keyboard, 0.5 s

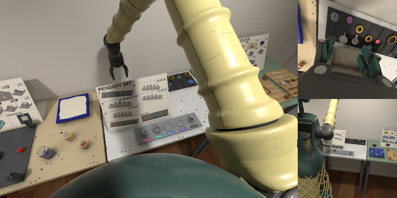R -190 606 692, 1 100 -1, 96 -1 29, 74. Base. Head -16 51. Camera 1637, 0 78 63, 100 0 0

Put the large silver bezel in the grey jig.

> a9 f111 s13
